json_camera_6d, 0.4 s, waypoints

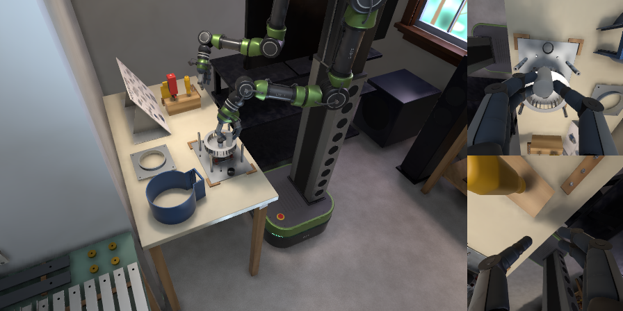R -161 -390 1686, 0 70 71, 31 -67 67, 40, tips 0 -29 145, 12 28 147, -12 28 147. L -22 -82 1304, 0 70 71, -92 28 -28, 21, tips 0 19 145, 12 -20 147, -12 -20 146. Base. Camera 1867, 1 -70 -71
{"right": {"position": [-0.161, -0.390, 1.686], "rotation": [-0.950, -0.221, 0.219, 0.311, -0.674, 0.670], "gripper": 0.040, "thumb": [0.000, -0.029, 0.145], "index": [0.012, 0.028, 0.147], "middle": [-0.012, 0.028, 0.147]}, "left": {"position": [-0.022, -0.082, 1.304], "rotation": [0.402, 0.652, -0.643, -0.916, 0.285, -0.284], "gripper": 0.021, "thumb": [0.000, 0.019, 0.145], "index": [0.012, -0.020, 0.147], "middle": [-0.012, -0.020, 0.146]}, "base": [0.000, 0.000, 0.000]}

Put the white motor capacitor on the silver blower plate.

{"right": {"position": [-0.161, -0.390, 1.686], "rotation": [-0.950, -0.221, 0.219, 0.311, -0.675, 0.669], "gripper": 0.040, "thumb": [0.000, -0.029, 0.145], "index": [0.012, 0.028, 0.147], "middle": [-0.012, 0.028, 0.147]}, "left": {"position": [-0.013, 0.004, 1.334], "rotation": [0.410, 0.647, -0.643, -0.912, 0.283, -0.297], "gripper": 0.006, "thumb": [0.000, 0.007, 0.142], "index": [0.012, -0.009, 0.144], "middle": [-0.012, -0.010, 0.143]}, "base": [0.000, 0.000, 0.000]}
